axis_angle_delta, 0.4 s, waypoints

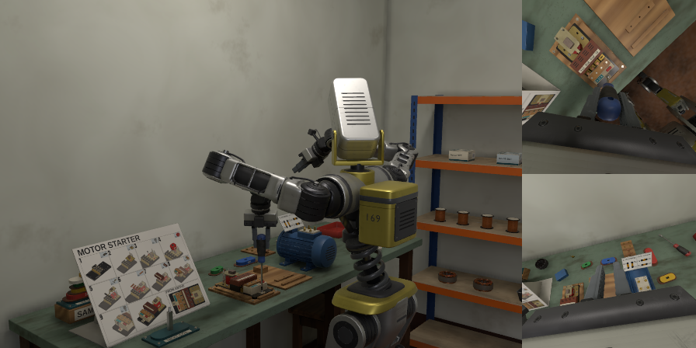R 484 -290 420, 79 0 -62, 0 -100 0, 17. L 409 15 195, 5 -10 -99, -86 -52 0, 32. Base. Camera -831 1449 717, 65 -75 -14, -76 -65 0

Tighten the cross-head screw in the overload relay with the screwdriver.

right position: 0.0 0.0 0.0
left position: 0.0 0.1 0.0; rotation: 0.01 0.00 1.00 54.1; gripper: 2.3
base: 0.0 0.0 0.0
